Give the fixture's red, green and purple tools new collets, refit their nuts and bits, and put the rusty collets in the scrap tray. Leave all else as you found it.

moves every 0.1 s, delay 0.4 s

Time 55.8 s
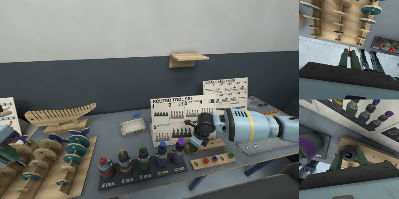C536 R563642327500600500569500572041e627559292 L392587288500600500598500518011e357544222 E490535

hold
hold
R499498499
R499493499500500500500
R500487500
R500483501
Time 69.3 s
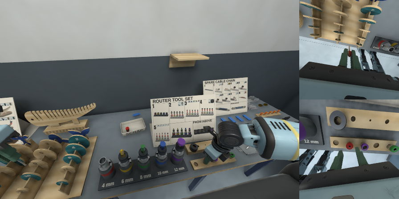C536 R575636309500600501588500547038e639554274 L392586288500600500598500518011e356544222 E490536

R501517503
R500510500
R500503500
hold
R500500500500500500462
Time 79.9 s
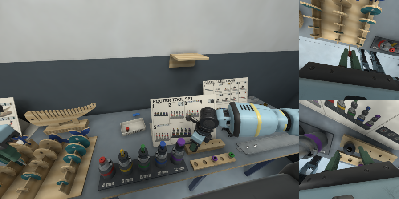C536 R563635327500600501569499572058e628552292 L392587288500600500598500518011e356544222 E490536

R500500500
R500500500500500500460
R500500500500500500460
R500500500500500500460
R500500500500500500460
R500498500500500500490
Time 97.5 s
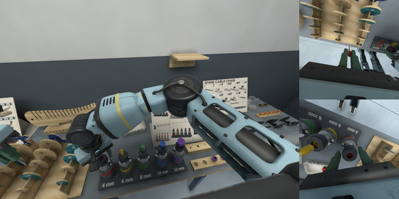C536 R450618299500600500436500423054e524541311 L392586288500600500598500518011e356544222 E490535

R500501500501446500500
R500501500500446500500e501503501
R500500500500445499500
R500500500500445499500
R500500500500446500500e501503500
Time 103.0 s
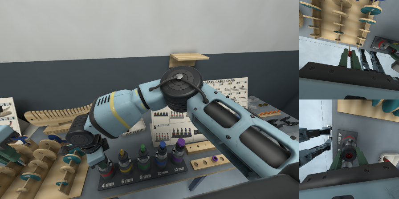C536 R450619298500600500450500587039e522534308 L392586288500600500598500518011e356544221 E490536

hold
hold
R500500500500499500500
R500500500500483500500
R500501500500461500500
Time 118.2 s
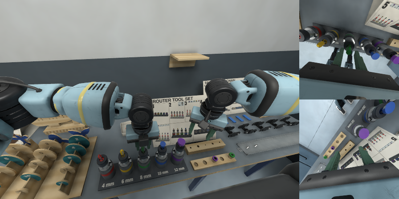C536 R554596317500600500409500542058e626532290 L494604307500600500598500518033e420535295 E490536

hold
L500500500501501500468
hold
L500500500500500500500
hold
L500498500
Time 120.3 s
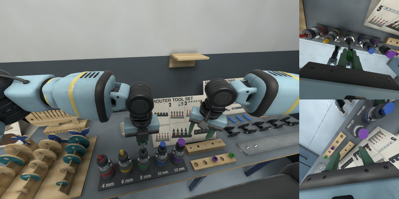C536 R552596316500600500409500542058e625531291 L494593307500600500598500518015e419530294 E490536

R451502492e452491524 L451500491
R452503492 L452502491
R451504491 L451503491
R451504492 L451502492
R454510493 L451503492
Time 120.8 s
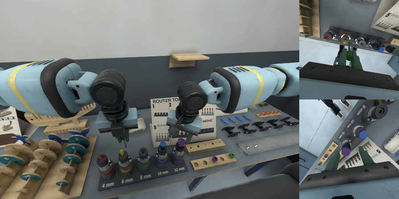C536 R528597312500600500409500542058e604524306 L475584303501600501598499517015e400526285 E490536

R459517493e454505509 L454503491e468508464
R472521495501500500500 L463502493499500501500e476505469
R487520498 L473501495
R497512500 L487500498
R500505500
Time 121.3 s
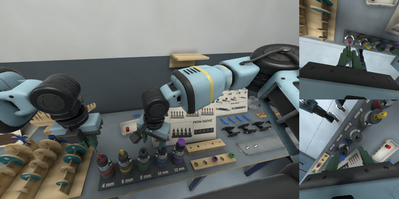C536 R501601307500600500409500542058e576523316 L447586299501600501598499517015e377532268 E490536

hold
hold
R500503501500506500500
R500506502500512500500
R500507502500515500500 L500500500
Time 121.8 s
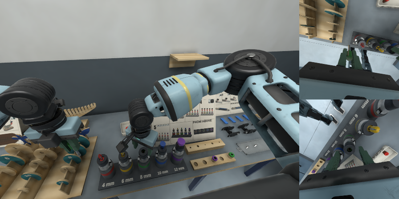C536 R493609306500600501409500542058e565526318 L435587297500600500598500517015e369534258 E490536

R501508502500516500500
R500509501500516500500
R500510500500516501500
R500510500500515501500
R501510500500515500500
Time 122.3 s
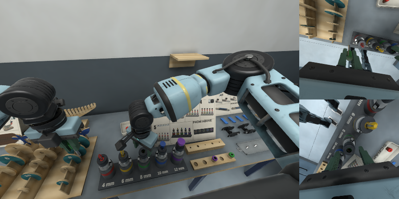C536 R493611307500600501417500555058e565527318 L435587297500600500598500517015e369534258 E490536

R500510500500515500500
R499508500500514500500
R500505500500508500500
hold
hold
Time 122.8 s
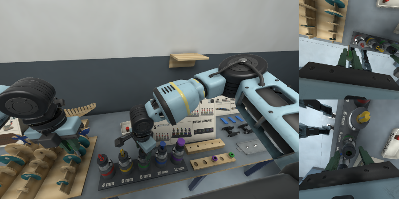C536 R493616307500600501437499578058e564529319 L435587297500600500598500517015e369534258 E490536

R500500500500500500460
R500500500500500500460
R500500500500500500460
R500500500500500500460
R500500500500496500490
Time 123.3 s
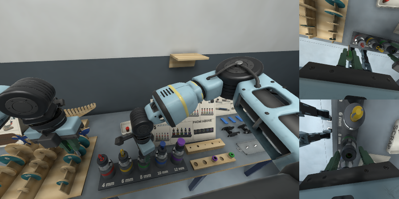C536 R493619307500600500448499585058e563531319 L435587297500600500598500517015e369534258 E490536

R500500500500477500490e499499500
R500500500500457500490
R500499500500448500500
R499499500501445500500e500503501
R499500499501445500500
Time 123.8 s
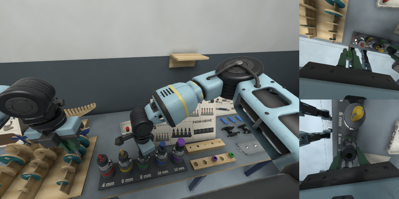C536 R493619307500600500446500584041e563531319 L435587297500600500598500517015e369534258 E490536

R499500499501446500500e501502500
R500500499500446500500
R500500500500446500500
R500500500500447500500e501502501
R500500500500447499500
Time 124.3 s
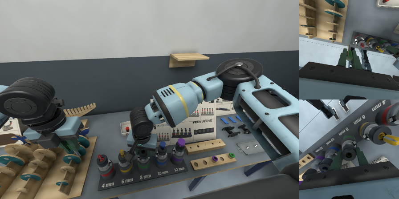C536 R493618307500600500400500507040e564532320 L435586296500600500598500517015e369534257 E490536

R500500500500446499500
R501500500500446500500e502502500
R501500500501447500500
R501500500501446500500
R501500500500446500500e501501501
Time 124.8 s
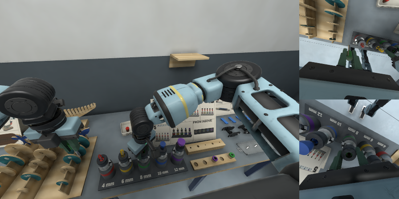C536 R493618307500600500443500418040e564534320 L435587296500600500598500517015e369534258 E490536

R501500501500447500500
R500500501501446499500
R500500501501446500500e500501500
R500500501501447500500
R500500501501447500500
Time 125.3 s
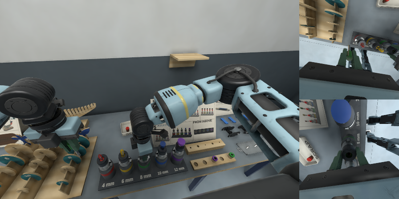C536 R493618307499600500541500409040e565535320 L435586296500600500598500517015e369534258 E490535

R500500502500446500500e501501500
R500500502500446500500
R499500502501446500500
R499500501501446500500e500500500
R499500501500446500500
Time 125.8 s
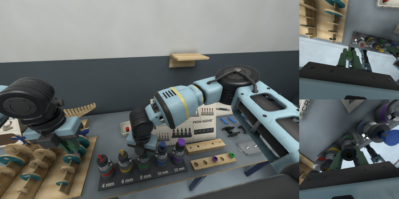C536 R493618306500600500599500487040e566537321 L435586296500600500598500517015e369534258 E490536

R499500501500447500500e500500500
R499500501500447500500
R499500501501450500500
R499500501500469501500
R499500501500489501500
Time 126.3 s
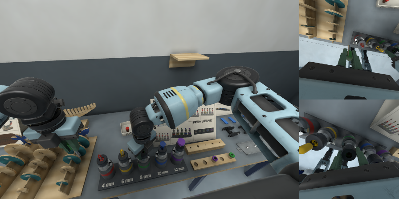C536 R493618306500600500561500579040e566538321 L435586296500600500598500517015e369534258 E490536

hold
hold
R499500500501501500514
hold
R499500500500500500500
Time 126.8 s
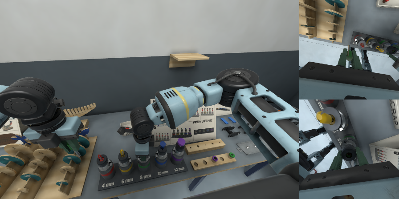C536 R494618307500600500498500600040e567539321 L435586296500600500598500517015e369534258 E490536

hold
R500500500500504500500e498496499
R500500500500523500500e498495499
R500500500500543500500
R500500500500552500500
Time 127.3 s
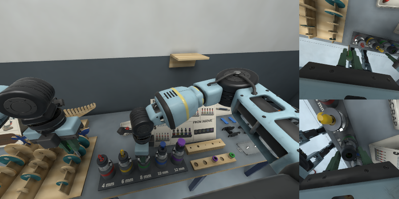C536 R493618307500600500497500600054e566539321 L435586296500600500598500517015e369534258 E490536

R500499501500554500500e500498500
R500500500500554501500
R500500500500553501500
R500500500500553500500e498496499
R500500500500554500500
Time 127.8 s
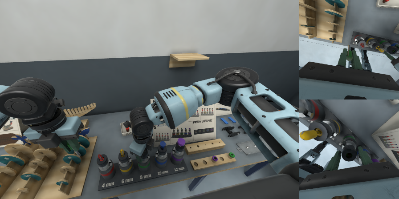C536 R493618307500600500550500587054e566538321 L435587296500600500598500517015e369534258 E490536

R500500500500554500500
R500501500500553500500e499498500
R500500500500553500500
R500500500500554500500
R500500500500554500500e499496500
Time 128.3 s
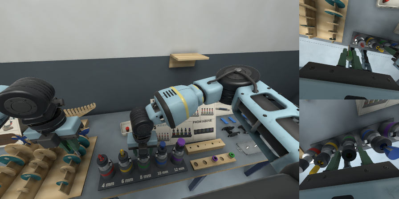C536 R493618307499600501600501502054e566537321 L435586296500600501598500517015e369534258 E490536

R500500500500553500500
R500499500500553501500
R500499500500554501500e500496499
R501500500499554500500
R500500499499553500500
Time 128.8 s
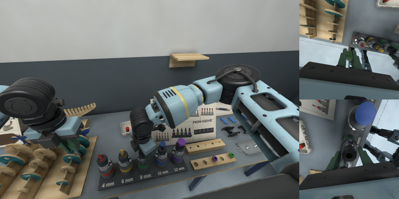C536 R493618307500600501553501415054e565536320 L435586296500600500598500517015e369534258 E490535

R500501500500553500500e499496499
R500500500500553500500
R500499500500554501500
R500500500500554501500e499496500
R500500500500553500500
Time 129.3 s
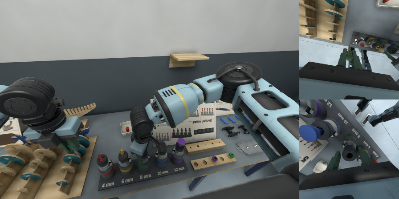C536 R493618307500600500455500411054e565535320 L435586296500600500598500517015e369534258 E490535

R500500500500553500500
R500500500500554500500e499495498
R501500500500554501500
R500500500500553501500
R500501500499549500500e498495500
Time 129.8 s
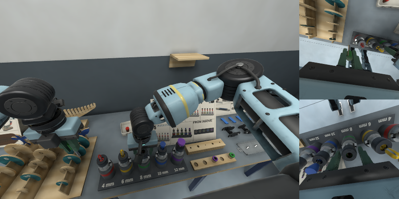C536 R493618306500600500400500492054e564532319 L435586296500600500598500517015e369534257 E490536

R500500500500531500500
hold
R500499500500501500500
R500500500500500500460
R500500500500500500460
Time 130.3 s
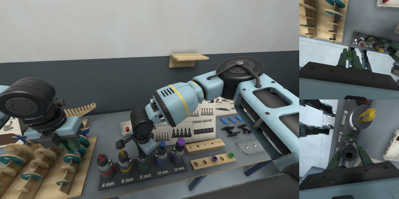C536 R494618307500600500440500580054e563530319 L435587296500600500598500517015e369534258 E490535

R500500500500500500460
R500500500500500500460
R500500500500496500500
R500500500500477500500
R500500500500457500500
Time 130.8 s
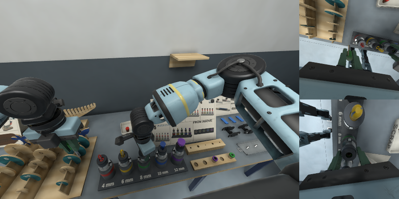C536 R494618307500600500448500586041e563529319 L435586296500600500598500517015e369534257 E490536

R500500500500448500500e501504501
R500500500500446500500
R500500500500446499500
R501500500500447499500e501502500
R501500500500447500500
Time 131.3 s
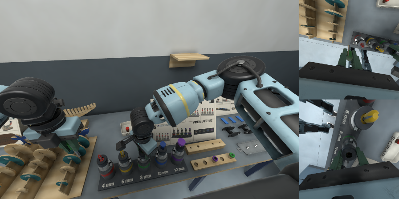C536 R494618307500600500423500563041e564531319 L435586296500600500598500517015e369534257 E490536

R501500499501446499500
R501500499501446499500e500502501
R501500500500446499500
R501500500500446499500e500501500
R502500500501447499500
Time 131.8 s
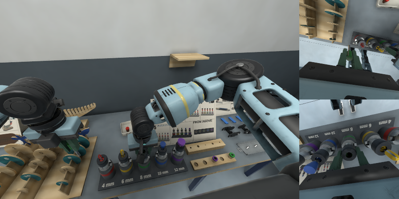C536 R493618307499600500406499467041e565533320 L435586296500600501598500517015e369534258 E490536

R502500500501447499500
R502500501501446499500e500501500
R502500501501446499500
R502500501501446499500
R501500501501447499500e499501500
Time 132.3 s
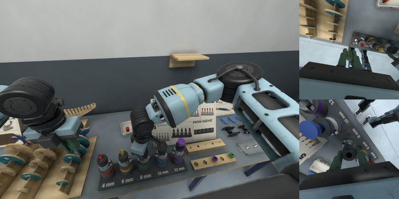C536 R493618307499600500480500402041e566535320 L435586296500600501598500517015e369534258 E490536

R501500502501447499500
R501500502501446499500e500500500
R501500502501446500500
R501500502501447500500e501500501
R501500502501447500500
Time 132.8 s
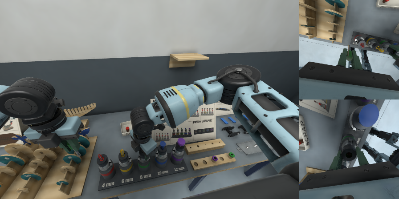C536 R493618307499600500574500433041e566536321 L435587296500600500598500517015e369534258 E490536

R500500502501446500500
R500500502501446500500e500500499
R500500502501447500500
R500500502501447500500
R500500502500446500500e500500501
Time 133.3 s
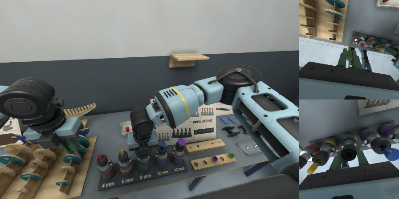C536 R494618306500600500596500528041e566537321 L435586296500600500598500517015e369534258 E490536

R499500501500450500500
R499500501501469500500
hold
R499500501500498500500
hold
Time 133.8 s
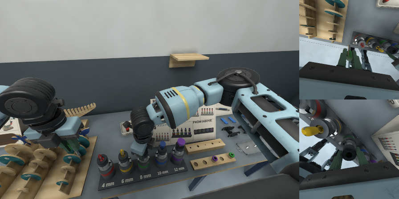C536 R494618307500600500525500597041e567538321 L435586296500600500598500517015e369534258 E490535

hold
R500500501501501500515
R500500501501501500513
R499500500500500500500
hold
